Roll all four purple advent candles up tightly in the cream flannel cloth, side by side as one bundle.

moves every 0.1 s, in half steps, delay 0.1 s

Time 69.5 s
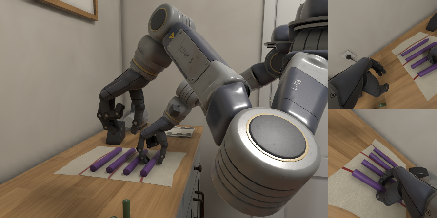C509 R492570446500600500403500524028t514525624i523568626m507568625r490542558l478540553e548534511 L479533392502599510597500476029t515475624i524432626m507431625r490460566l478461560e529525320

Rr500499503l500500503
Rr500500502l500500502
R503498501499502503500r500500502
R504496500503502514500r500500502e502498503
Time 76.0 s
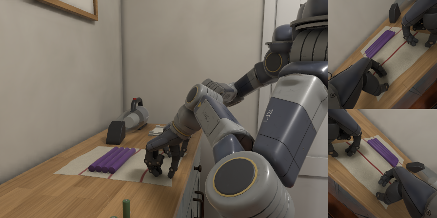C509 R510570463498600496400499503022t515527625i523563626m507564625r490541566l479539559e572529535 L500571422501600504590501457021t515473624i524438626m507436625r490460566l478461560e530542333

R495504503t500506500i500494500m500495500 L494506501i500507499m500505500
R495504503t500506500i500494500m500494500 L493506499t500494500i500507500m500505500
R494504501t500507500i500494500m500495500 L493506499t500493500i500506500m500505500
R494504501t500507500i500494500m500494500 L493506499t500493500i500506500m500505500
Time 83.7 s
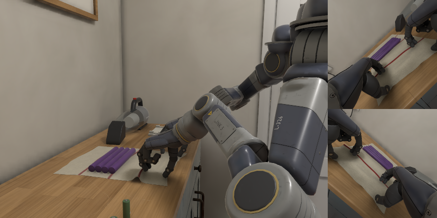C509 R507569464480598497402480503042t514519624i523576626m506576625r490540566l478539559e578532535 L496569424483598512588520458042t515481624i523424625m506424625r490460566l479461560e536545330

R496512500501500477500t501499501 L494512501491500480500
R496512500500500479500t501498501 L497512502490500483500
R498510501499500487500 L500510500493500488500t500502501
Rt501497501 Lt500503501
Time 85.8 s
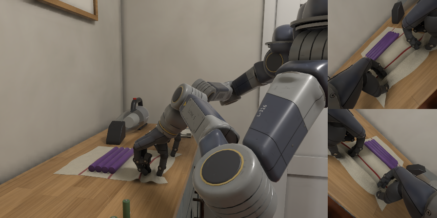C509 R503570464498600496400498503012t514529625i524554626m506557625r490540566l478539559e569527534 L492571425501600504590501457022t514476624i523440625m506439625r490460566l479461560e526540336

R496506500i500495499m500496500 L495506503t500495500i500505500m500504500
R494506501m500496500 L495506503i500505500m500504500
Rm500495500 Lt500495500i500505500m500504500
Lt501494500i500505500m500504500
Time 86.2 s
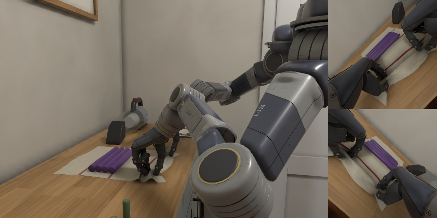C509 R502570464498600496400498503007t514528624i524548625m506552625r490540566l478539559e568527534 L491571426501600504590501457014t515473624i523445625m506444625r490460566l479461560e525540337

Rt501506499i499500500m500499499 Lt501494500i500506499m500504500
R500506500t501512498i499497499m500498498r500500498l501500498 Lt501493500m500504500
Rt502517496i498495498m499496497r500500497 Lt500493500m500505500
Rl501500497 Lt500492499m500504500
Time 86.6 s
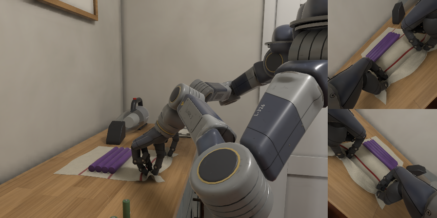C509 R501571464498600496400498503001t515532624i523547624m506548624r490540565l478539559e568527534 L491571426500600504590501457004t515469625i524452625m506449625r490460566l479461560e525540337

Rt501513496i498494497m499495497r500500497 L497508499t500491499
Rr500500497l501500498 Lt501494499m500501500
Rl500500498 Lt501489497i499504499m500503498r500500499l500500499
Rm500495498r500500497l500500498 Lt502483495i498507498m500506497r500500497l501500497
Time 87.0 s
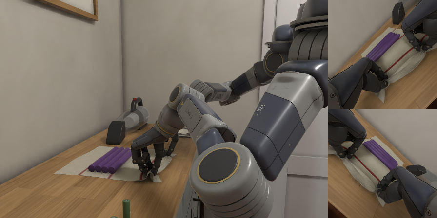C509 R501571464498600496400498503000t515534623i524547624m505548624r490540562l479540556e568527534 L491570426500600504590501457000t515467625i524452625m506452626r490460566l479461560e525540337

R500496500l500500498 L499502498t502481494i497508497m499508496
R500488500r500501497l500501498 L500492500r500500497
R497478499l500501498 L498480501r500500497l501499497
R500470500l500501498 L498470501
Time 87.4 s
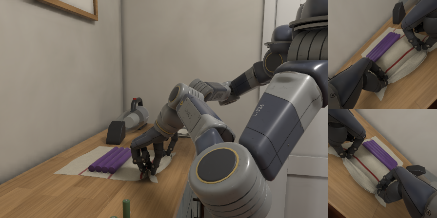C509 R501570464498600496400498503000t515535623i524546624m506546624r491540559l479540553e568527534 L490570426500600504590501457000t515465625i524453625m506452626r490460563l479461557e525540337

R500468500r499501499 L500470500r500500497
R498472501r499501499l500501499 L500474500r500499497l500500498
R500484500 L500482500l500500498
Rr500501499 Lr500499497l500500498e493490499
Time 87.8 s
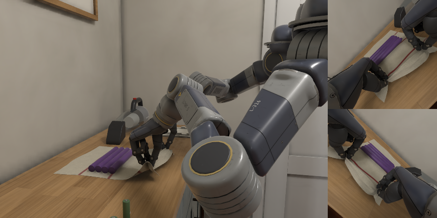C509 R500564464498600496400498503000t515535623i524546624m506546624r490541557l478541552e566524534 L489564426500600504590502457000t515464625i524452625m505453625r490460560l479460554e522538338

Ll500499498
Rr500502499 Lr500499498
L502500499
Lr500499499l500499499
R496496500499502498500 L496496500502498499500r499499499
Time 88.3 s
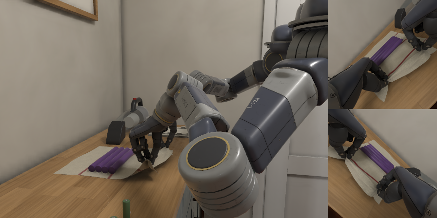C509 R500563464498600496400498503000t515535623i524546624m506546624r490543556l478542551e566524534 L489563426500600504590501457000t515464625i524452625m505453625r490458556l478459551e521536338

R484488504494508497500e490492499 L484488504506492494500
R472480507489514497500e487492498 L472478507509484491500
R464474509484518495500e484494493 L462470510513478486500r500499500
R456470511483520494500 L454466512514478483500
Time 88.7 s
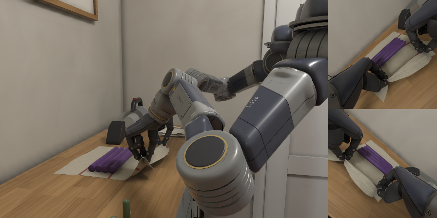C509 R497561465499600492400500509000t515535623i524546624m506546624r490543556l478542551e564523534 L486561427504600508593499462000t515464625i524452625m505453626r490458556l478458551e520536340

R448468513482520492500 L443468513511480483500
R442470514483518491500 L435474515505486481500
R437478514489510488500 L429480517501494481500e461460538
R435488515494502485500 L427490518497498483500e463456541
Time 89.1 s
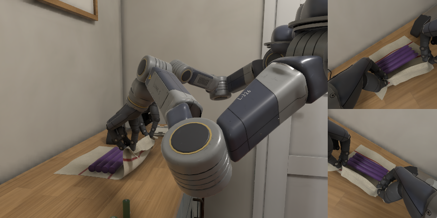C509 R485554467504598478403509523000t515535623i524546624m506546624r490543556l478542551e559521531 L474554431516597516596488476000t515464625i524452625m505453625r490457556l478458551e514532347

R434492516497500486500 L430504518496500484500e470464544
R435500515497500486500 L434520516497500486500
R440514515497500486500 L435532515498498488500
R442526514498500488500 L442538511497498490500
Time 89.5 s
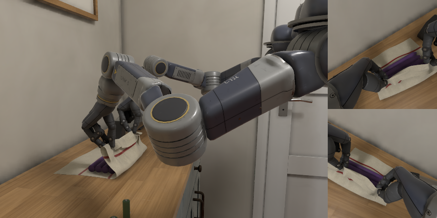C509 R471553471515596474405521523000t515535623i524546624m506546624r490543556l478542551e550516525 L458555435529595514594475477000t515464625i524452625m505453625r490457556l478458551e507524356

R446532514497500490500e462490461 L455538509499500494500
R452534513498502492500 L467534507498500497500
R463534511500502496500 L478528505
R474530507 L488520502
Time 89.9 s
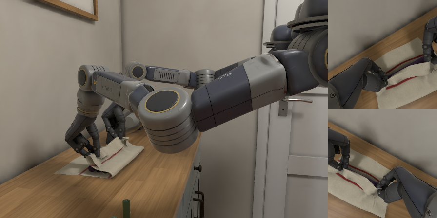C509 R459559474524593472407530523000t515535623i524546624m506546624r490543556l478542551e542514517 L448563437535593513592468477000t515464625i524452625m505453625r490457556l478458551e504522365

R482524505 L496510500
R489516501
R497508502
hold
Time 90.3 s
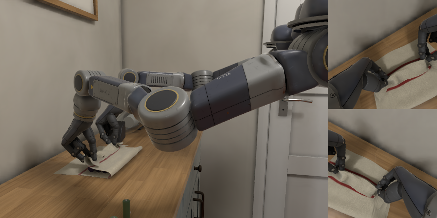C509 R454565475524593472408531523000t515535623i524546624m506546624r490543556l478542551e539515513 L446566438535593512592469478000t515464625i524452625m505453626r490457556l478458551e504522367

hold
hold
R502498499502500508500t501510497i498496498m500498498 L501498497502500508500t502484494i498506497m500505496l500500501
R500498500503500514500t500501499i500506501m501507500r500498502l501499502 L499498498504500516500t501495498i500496501m501495499r500501502l500500502
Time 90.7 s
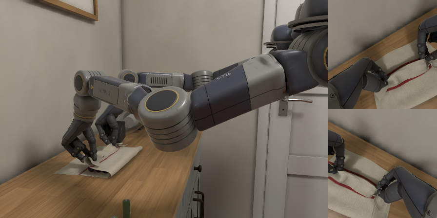C509 R453565475523593472407530523000t515535623i524546624m506546624r490543556l478542551e540515513 L446566438534593513593469478000t515464625i524452625m505453626r490457556l478458551e504522367

R498496501503500514500t500490501i501519502m501521502r500498507l501499503 L497496499503500514500t500509499i502481502m501481500r500502507l501502507
R498494501501500511500t499484501i501524501m500524501r500498506l500498505 L497496499503500510500t500517500i500478501m501480500r500502506l501502505
R497492499503500510500i501518500m500520501 L497494504503500510500t499518500i501479499m500478500l500501503
R497492499503500510500i499512499r500500502 L500492504503500510500t500511500i499488499m500488500r500500502l500500502
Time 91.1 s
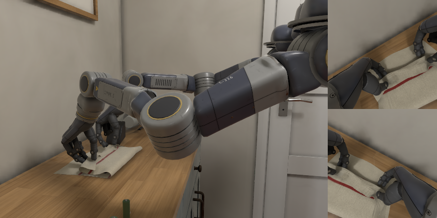C509 R452565475514596475405521523026t515525624i525566626m506567625r490541562l478540555e542517515 L444565438525596515595479477024t515474624i525434626m506435625r490459562l479460556e506525364

R497490495502500508500r500500502l500500502 L500488504503500510500r500500502e499496494
R499488494502500508500i499503500r500500502 L501486506502500508500r500500502
R500486491503500510500r500500502l501500502 L503486505502500508500r500500502l500500502
R502486495501500511500r500500502 L506486506503500510500
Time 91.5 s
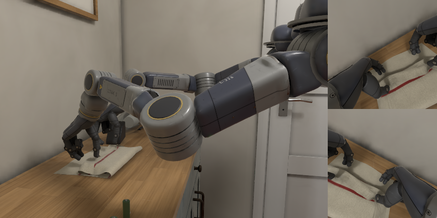C509 R451563475508597477404514524039t515520624i524573625m506573625r490541564l478540558e543517516 L444563439518597517596486477040t515481624i524426626m506426625r490459564l478460558e506525362

R504488495500500509500l501500501 L506488503501500511500
R506488499502500508500r500499501l500500501 L507488501501500511500r500501501l501501501
R506490499502500508500e505496509 L504490500502500508500
R503492498501500506500 L503492498503500505500
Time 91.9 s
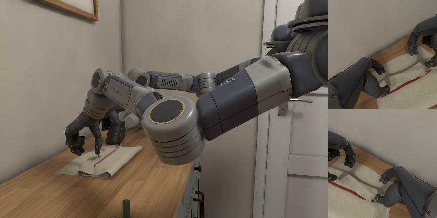C509 R451561474502597478403508524039t515520624i524574625m506573625r490541566l479539559e544518518 L444561440512598518597493476040t515481624i524426626m506426625r490459565l478460559e507526360

R502494499500500504500
hold
hold
R503498501504500516500t500495500i500505500m500505500 L502498499503500517500t500504500i500495500m500495500
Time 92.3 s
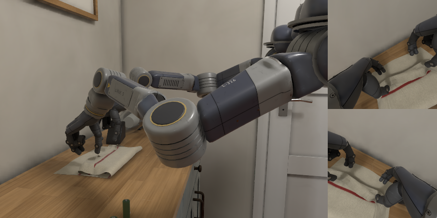C509 R451560474499598478403504524039t515520624i524574625m506573625r490540566l478539559e545517520 L444560440510598519597495476040t515481624i524426626m506426625r490460566l479461560e507526359

R506498499508500527500t500488500i500512500m500512500 L503496498507500528500t500511500i500489500m500489500
R519500494504500520500 L520498496504500520500
R534504490501500506500 L533504493501500506500
R536514491499500498500 L536516491e512514484
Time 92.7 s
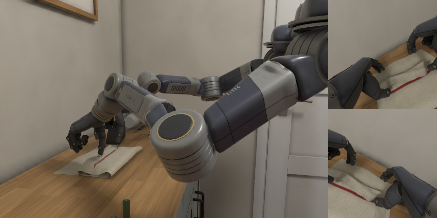C509 R452560474486597482403491524058t515511624i524583625m506583625r490540566l478539559e550521523 L445560440496597522597509476057t515489624i524417626m506417625r490460566l479461560e510531355

R533522493 L533522493501500497500i500499500m500499500
R519520494e506506503 L520520496
R508516498501500497500 L510516497499500498500
R503508501
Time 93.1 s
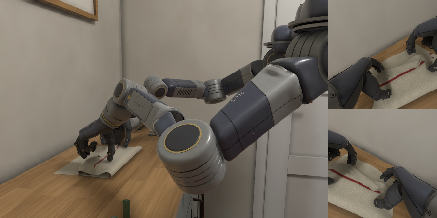C509 R458564472487597481403491524063t515508624i524585625m506585625r490540566l478539559e553524524 L451564438497597522597508477062t515492624i524415626m506415625r490460566l479461560e513534352

L502502499
hold
R502500499 Lt499499501
Rt500506500i500495500m500496500 L500502500499500498500t499494501i500503500m500504500
R503504498498500492500t500513500i500487500m500488500 L502506499498500492500t500487500i500511500m500512500
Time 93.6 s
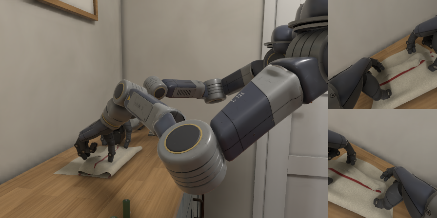C509 R459565472488598482403493524062t515508624i524585625m506585625r490540566l478539559e553524524 L452565438498598522597508477063t515492624i524415626m506415625r490460566l479461560e513535352

R503508498496500484500t500513500m500488500 L503510498496500484500t500488500i500511500m500512500
R500510500495500478500t500512500i500488500m500488500 L500512500495500478500t500489500i500512500m500512500
R494512501493500474500t500510500m500490500 L494514501493500474500t499490500i500508500m500510500
R487512505494500473500t500509500m500495500 L486514503493500474500t499490500i500506500m500505500
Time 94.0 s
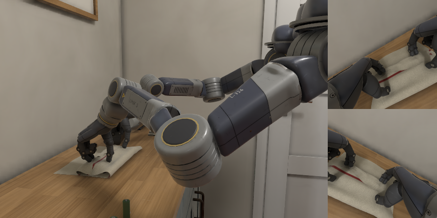C509 R460565472498598479403504524039t515519624i524572625m506573625r490540566l478539559e550522523 L452566438508598519597496476041t516483625i524426626m506427625r490460566l479461560e511532354

R482510505495500475500t500502500i500496500m500495500 L482514505494500476500t499490500i500505500m500505500
R480506504496500481500t500503500m500501500 L482512505496500480500t500494499i500505499m500504499l500500499
R480504504495500487500i500499500m500498499 L484508504497500486500t500488497i499508498m500508498r500500497l500500498
R482502505497500490500t501510498i499498499m500496499r500500498l501500499 L484506504497500490500t501482495i499510497m500510497l501500497
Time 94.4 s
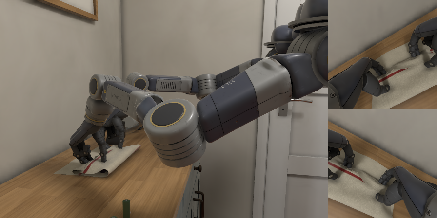C509 R456567473516595475405522524031t515522625i524567625m506568625r490540566l478539559e543519517 L449567439526595515595478477031t515479625i524433626m506432625r490460566l479461560e507527362

R482502505498500492500r500500497l501500498 L482504505498500492500i499508498r500500497
R481502504498500492500 L482506505497500490500r500500497l501499497
R481504504500500491500i500499500r500500497l500500498 L484508504497500490500t500490498r500500497
R481504506499500489500r500501498l500500498 L482504505497500490500t500499501i500501501m500500501l500500498
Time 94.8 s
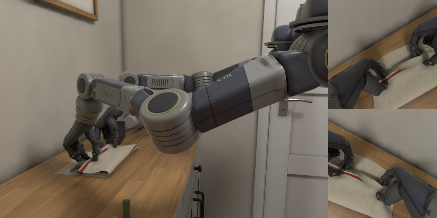C509 R453567474522594472407529523024t515526624i523565624m507565625r490540564l479539558e539516511 L446567439532594513593471477012t516467622i523441623m507440623r490460563l479461557e504523368

R484502504497500490500t500505499i500498500m500498499r500501498 L484504504497500490500t500502501i500499501m500499501r500500497l500500498
R490500503499500494500t500505499i500498500r500501498l500501498 L492504502498500492500t499501501i500500501l500500498
Rt500505499i500497499m500497499r500500497l500501498 Lm500501501r500499498l500499498
R502498499t500500501i500499500m500499500r500500497l500501498 Lt499500500m500500501r500498499
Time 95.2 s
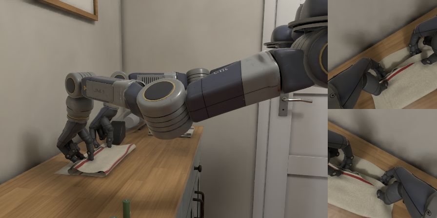C509 R449568474530591471410537522016t516533623i523563624m506563624r490541561l479540555e534513504 L442568441540591511590463478012t516468623i523442624m506441623r490460559l479460554e503519375

Rm500500501r500501498l500501498 Lr500498501l500499501
Rl500500499 Lt499501501r500499502l500500502
Rm500500501r500501501l500500501 Li501500501r500500503l500500503
Rm500499500 Lt499501501r500501503
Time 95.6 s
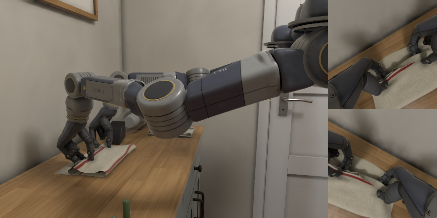C509 R449567474530591471410537522016t516532624i523562624m507563624r490542558l478541553e534513504 L442568441540591511590463478012t516469623i523443624m507441624r490458559l478459554e503519375

Ll501501502
Lm500501501r500501502
Rt499500500r500499501l501499501
R500498500 L500500500l500500501
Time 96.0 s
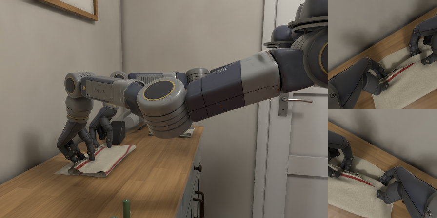C509 R449567474530591471410537522016t516532624i523562624m507562625r490542560l478541554e534513504 L442568441540591511590463478014t515471624i524443625m507441625r490459562l479460557e503519375

R492490502t499498500i501502501m500502500r499500502l500500501 L492492502501500502500t500501500i500497500m500497500r500500501l500500501
R484480504500500504500t500495501i501505501m500505501r500498503l500500502 L486480503501500506500t500503500i500492500m500492500r500500502l500500502
R486466503503500514500t500493501i501506501m500507501r500498504e502484512 L490466503503500514500t500505500i500489500m500490500e497488486
R498458501506500524500i500505500l500500502 L500456500506502524500i500491500m500492500r500500502l500500502
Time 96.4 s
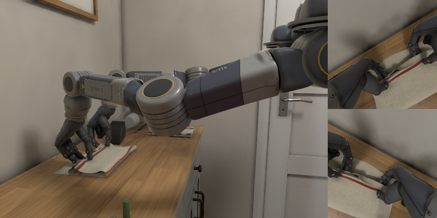C509 R447566475529591471409536522020t515530624i524564625m507564625r490541562l478540556e533512503 L440566441539592512591464478017t515471624i524440625m507439625r490460564l479461558e503517376

R523460496511494528500t500497500r500500502l500500502 L523460492503508530500
R547468490515486526500 L544468489499514530500
R559474488516482525500r500501501 L555476488498518529500
R563478486516482525500r500501501 L556480485496518530500
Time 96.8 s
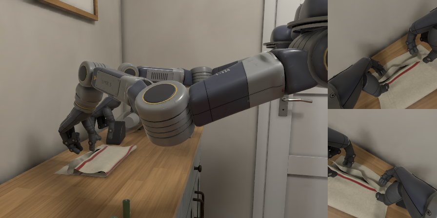C509 R450558475512597480403516520030t515525625i524569625m507569626r490539565l478540558e540512515 L443558440520597512595484472030t515475624i524431625m507431625r490460566l479461560e504520364

R560482485515482523500l500499501e541506546 L556482485496518530500e520518445
R558484486516482521500 L554482486496518525500e519514453
R552484487514484517500 L548484487498516522500e516512463
R543486490510486515500 L540488489498512517500
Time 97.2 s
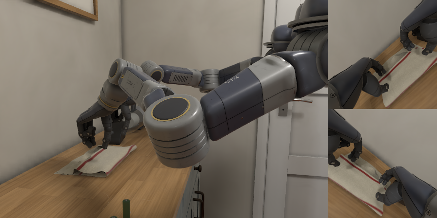C509 R462554473496600493400496507030t515525624i524569625m507569626r490540566l478539559e550513526 L454554436499600507591504460030t515476624i524431625m507431625r490460566l479461560e508525352

R530490492509490511500l501500500 L530490492498510513500
R522494495505494509500 L520492496499508510500
R514498497502496503500
R506498499 L503500498
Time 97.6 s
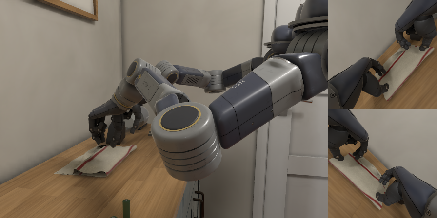C509 R468552471486599499401486499030t515525624i524569625m507569626r490540566l479539559e555515530 L460552435488599507587514452030t515476624i524431625m507431625r490460566l479461560e511527346

hold
hold
Ri500501500
Rt518508500i501514501m500507502r500500502
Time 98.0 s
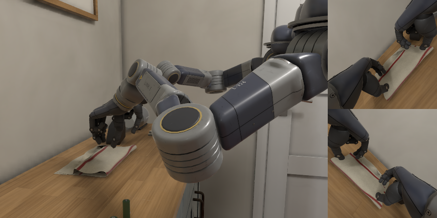C509 R469552471486599499401486498030t515525624i524569625m507569626r490540566l479539559e555515530 L460552435488599507587514452030t515476624i524431625m507431625r490460566l479461560e511527346

Rt541526491i502538496m500525504r499501521l500499507
Rt550546476i503561481m499555497r495531550l496509531
Rt535559460i502557474m498569481r492583543l487544544
Rt504557456i500533480m498557474r493601510l480575525
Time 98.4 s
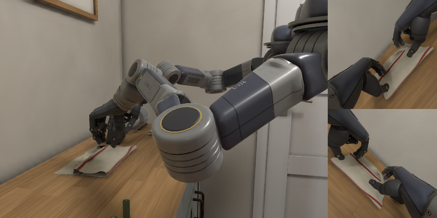C509 R469552471486599499401486498043t563555612i526617617m506608629r488551604l480541579e555515530 L460552435488599507587514452030t515476624i524431625m507431625r490460566l479461560e511527346

Rt488539469i500512490r496577482l482571499
Rt487518486i500506493m499512488l493545481
Rt492506497l500516487
Rl501506494 Li500499500
